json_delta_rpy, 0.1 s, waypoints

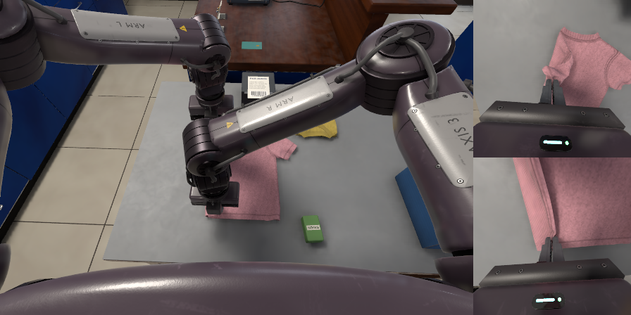R 335 50 23, 0 0 -100, -5 -100 0, 3. L 542 63 96, 0 0 -100, 2 -100 0, 3. Base. Head 0 57. Camera 126 1 605, 54 0 -84, 0 -100 0

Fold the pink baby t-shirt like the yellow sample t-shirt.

{"right": {"position": {"x": -0.1, "y": -0.4, "z": 0.0}, "rotation": {"roll": 0.0, "pitch": -0.1, "yaw": 0.5}}, "left": {"position": {"x": -1.8, "y": 32.9, "z": 1.0}, "rotation": {"roll": -0.1, "pitch": 0.1, "yaw": 9.8}, "grip": 0.01}, "base": {"forward": 0.0, "left": -0.5, "turn_left": 0.0}, "head": {"pan": -0.3, "tilt": 0.0}}
